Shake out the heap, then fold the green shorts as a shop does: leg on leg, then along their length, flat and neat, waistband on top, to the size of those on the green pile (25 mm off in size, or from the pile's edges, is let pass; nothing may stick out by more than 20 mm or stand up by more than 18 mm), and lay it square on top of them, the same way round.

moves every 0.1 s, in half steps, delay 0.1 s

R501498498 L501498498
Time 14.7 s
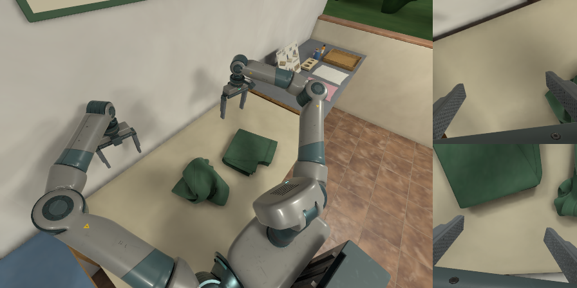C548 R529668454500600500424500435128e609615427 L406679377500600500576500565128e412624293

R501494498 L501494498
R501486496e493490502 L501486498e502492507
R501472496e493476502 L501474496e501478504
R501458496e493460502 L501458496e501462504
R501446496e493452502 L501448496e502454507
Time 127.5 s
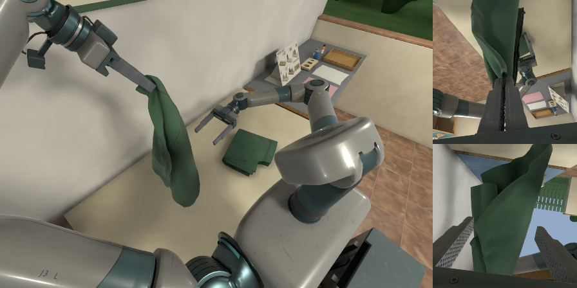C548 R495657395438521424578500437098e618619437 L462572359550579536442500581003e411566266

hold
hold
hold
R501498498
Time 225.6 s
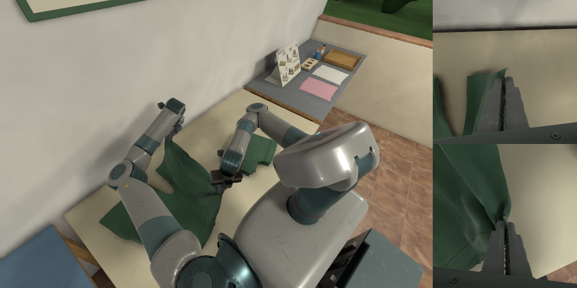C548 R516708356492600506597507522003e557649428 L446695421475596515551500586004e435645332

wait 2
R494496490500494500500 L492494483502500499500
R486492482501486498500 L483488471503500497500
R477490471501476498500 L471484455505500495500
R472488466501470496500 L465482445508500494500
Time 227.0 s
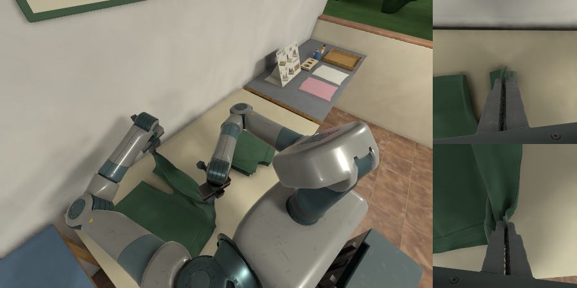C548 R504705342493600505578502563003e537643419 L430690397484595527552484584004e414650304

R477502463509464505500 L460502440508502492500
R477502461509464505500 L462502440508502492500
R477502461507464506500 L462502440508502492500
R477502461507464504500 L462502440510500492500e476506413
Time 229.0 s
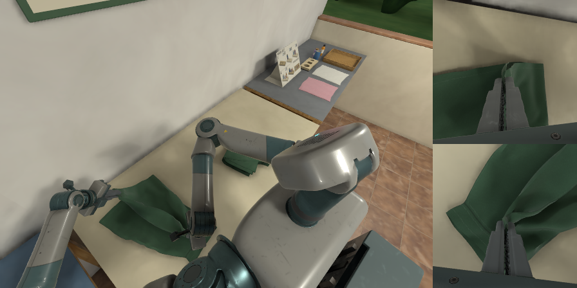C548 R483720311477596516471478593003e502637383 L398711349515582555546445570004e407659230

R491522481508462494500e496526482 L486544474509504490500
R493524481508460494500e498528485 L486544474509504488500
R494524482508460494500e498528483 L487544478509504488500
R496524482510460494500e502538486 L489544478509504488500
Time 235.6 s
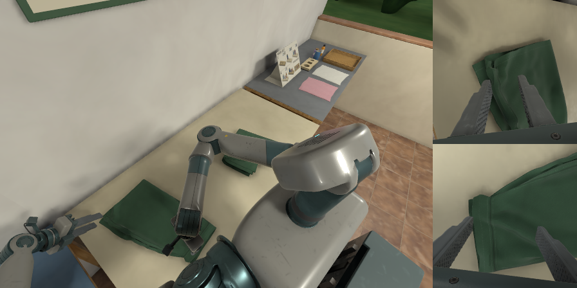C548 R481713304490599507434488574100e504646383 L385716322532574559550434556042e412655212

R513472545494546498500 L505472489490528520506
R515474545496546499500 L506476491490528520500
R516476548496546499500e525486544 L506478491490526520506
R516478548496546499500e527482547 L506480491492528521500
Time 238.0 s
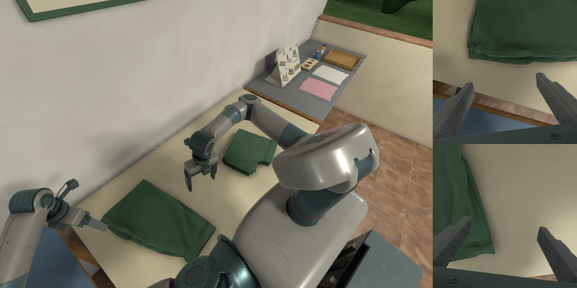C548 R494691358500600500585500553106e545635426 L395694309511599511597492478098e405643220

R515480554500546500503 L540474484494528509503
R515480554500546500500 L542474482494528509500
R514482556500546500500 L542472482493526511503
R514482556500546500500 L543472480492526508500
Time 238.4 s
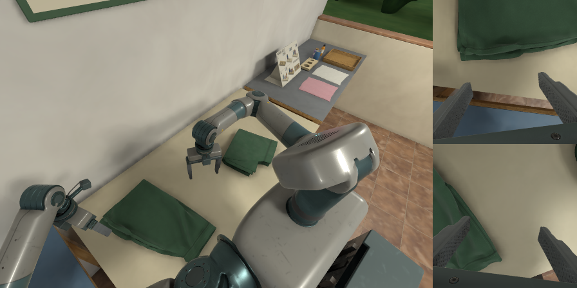C548 R496687368500600500596501527109e553633430 L402689306506600506592497461105e405641220

R514482556500544500500 L543474480492526508500
R512484547500538500500 L538478483494524507500
R509488536500528500500e525486509 L530482487497518505500
R507494519502516501500 L519490493497510503500
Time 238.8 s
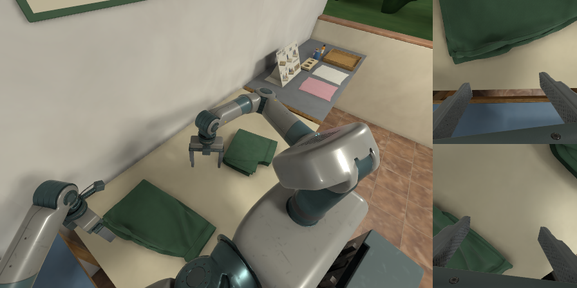C548 R498685378500600500600500500109e561631433 L409685303501600501585500447108e404640220

R504496507502508501500 L509494496
hold
R502498501500500500500
hold
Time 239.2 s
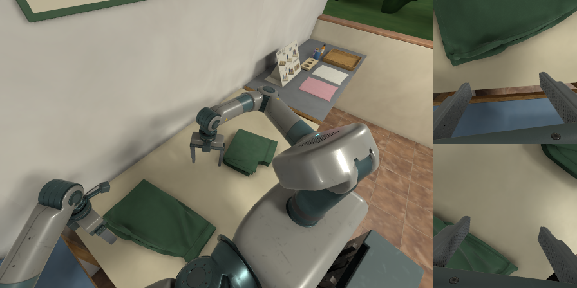C548 R498684380499600500600501492109e563629434 L411684302499600500583500444108e404640221

hold
L512512516500500500504
L522530535500500500508e492514537
L533552556e489526555
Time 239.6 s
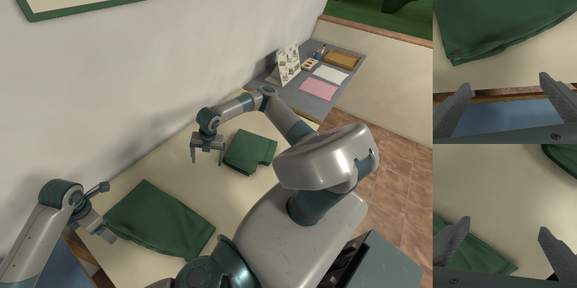C548 R498684380500600500600500492109e563629434 L411684303500600500583500444108e404640221

L536564568500500500503e492540568
L537574572
L535580571502500501504
L531582570
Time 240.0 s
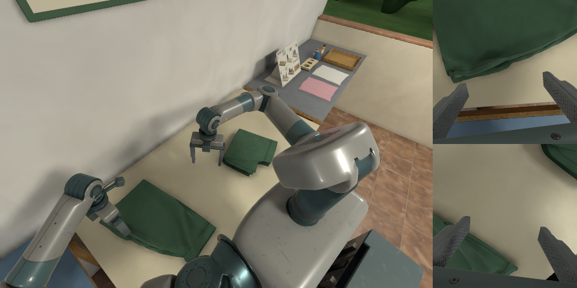C548 R498684380500600500600500492109e563629434 L416696314500600499583500444119e403646232

L528584565
L522584564
L517588560
L512590557
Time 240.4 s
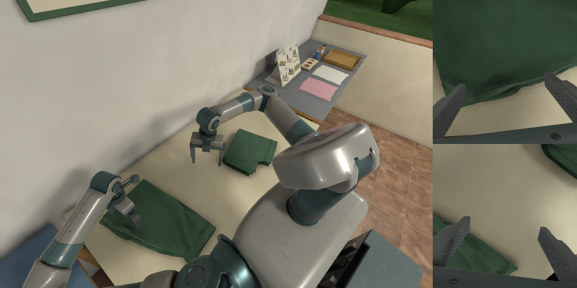C548 R498684380500600500600500492109e563629434 L421711326500600500583500444123e404657244

L508590554
L506578545
L503560534502500501500
L502536517
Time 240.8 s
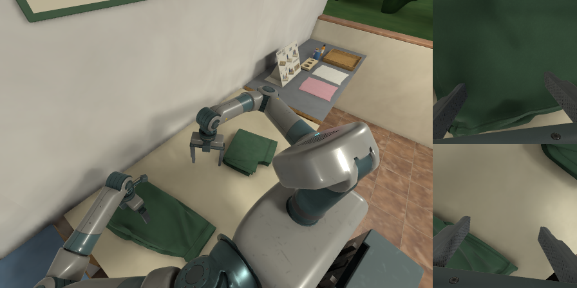C548 R498684380500600500600500492109e563629434 L422727336500600500583500444123e407666253

L500514506
hold
hold
hold
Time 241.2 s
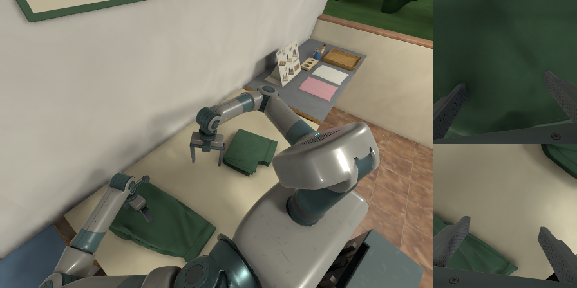C548 R499684380500600500600500492109e563629434 L422732338500600500583500444123e409668254

L502500499
L502502499
L502504499
L502504499
L502506501
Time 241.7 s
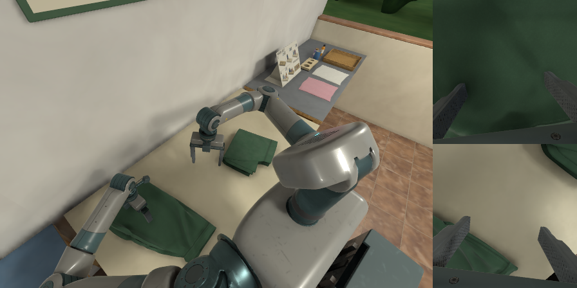C548 R498684380500600500600500492109e563629434 L422732338500600500583500444123e409669254

L502506501
L502506499
L502506499
L502506499
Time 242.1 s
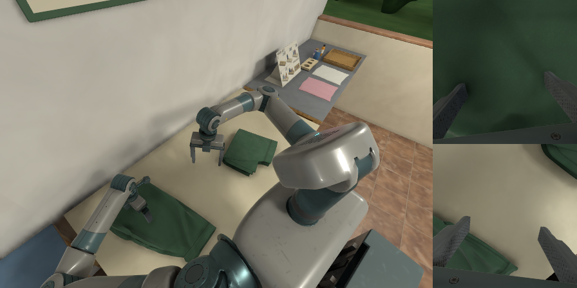C548 R498684380500600500600500492109e563629434 L422734338500600500583500444123e409669254

L502506499
L502506499
L500506500
L500506500
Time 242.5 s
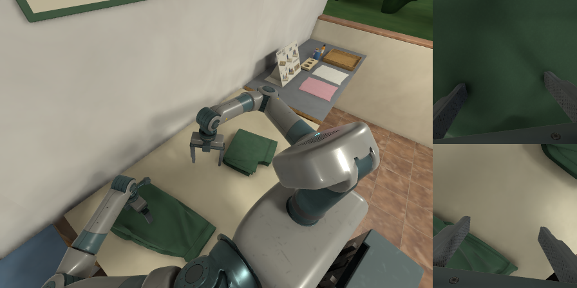C548 R498684380500600500600500492109e563629434 L422735338500600500583500444123e409670254

L500506500
L502506499
L502506499
L502506499
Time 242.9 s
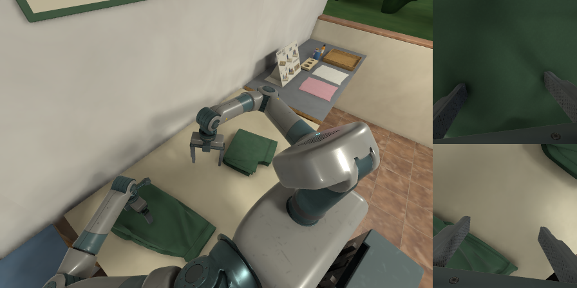C548 R499684380500600500600500492109e563629434 L422737338500600500583500444123e410670254

L502498499
hold
hold
hold
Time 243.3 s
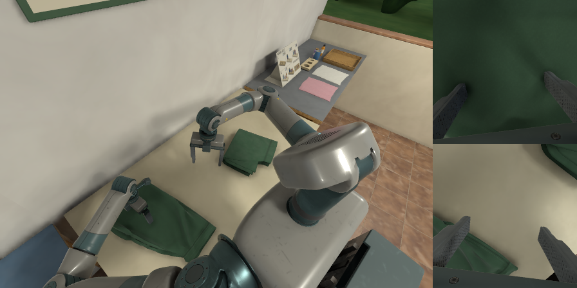C548 R499684380500600500600500492109e563629434 L422737338500600500583500444123e410670254

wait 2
L499498498
L497498495
L496498491
L495498488500498500500
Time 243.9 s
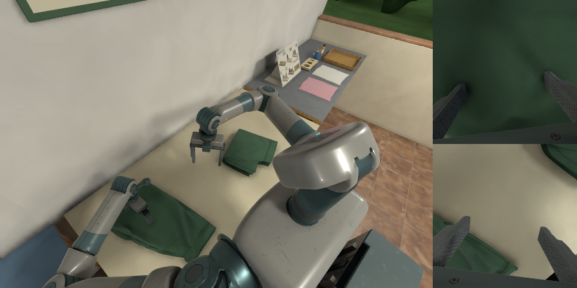C548 R499684380500600500600500492109e563629434 L422736338500600500583500444123e409670253

L493500486
L493500488499496502500
L493498488
L493498488
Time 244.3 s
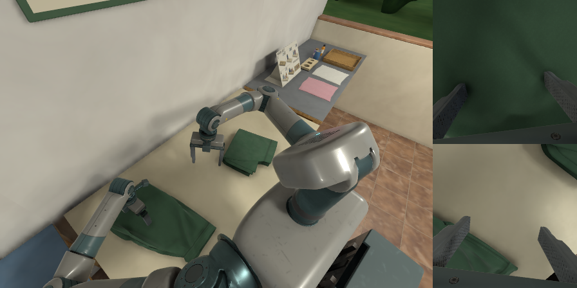C548 R499684380500600500600500492109e563629434 L421737336500600501583500445123e409670251

L495498488498498499500
L496500491
hold
hold
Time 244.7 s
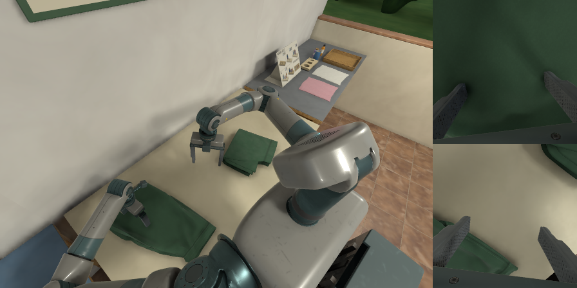C548 R499684380500600500600500492109e563629434 L419736334500600500584500446123e409669250

hold
L501498496500498500500
L498498493500494500500
L496498493500492500500
L496500493500492500500
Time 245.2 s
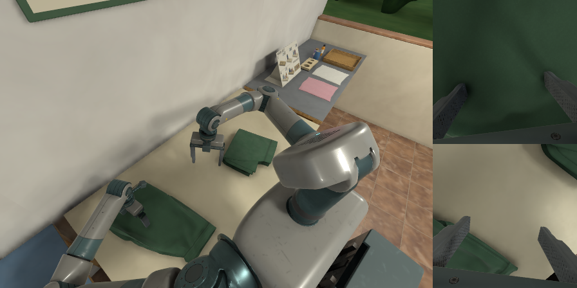C548 R499684380500600500600500492109e563629434 L419736334500600500585500447123e409669249

L494500492499492502500
L494498492499490502500
L496498493
L498498493500494500500
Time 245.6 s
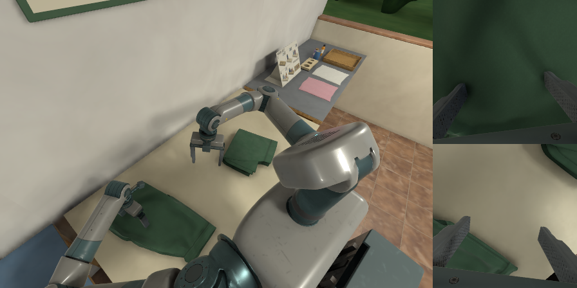C548 R499684380500600500600500492109e563629434 L418736332500600500588500452123e409669248

hold
L499498498
hold
hold
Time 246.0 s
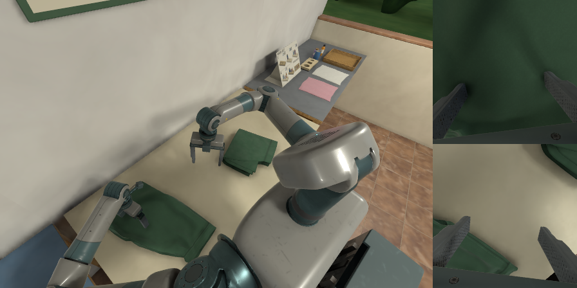C548 R499684380500600500600500492109e563629434 L417736332500600500589500454123e409669247

L502476499
L502452499
L502426499
L502414499
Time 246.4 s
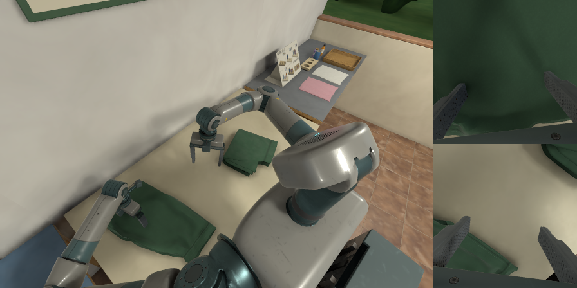C548 R498684380500600500600500492109e563629434 L417732331500600500589500454123e408667247

L500408492500504500500
L498408483500506500500
L492410467500508500500
L490416454500508500500
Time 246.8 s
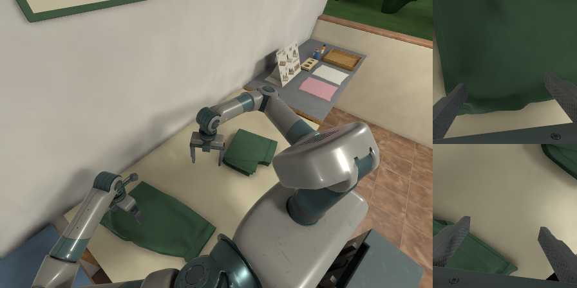C548 R498684380500600500600500492109e563629434 L416716330500600500588501452123e405661246

L485418440500508500500
L482422429500508500500
L479424418498508499500
L476432411498508499500
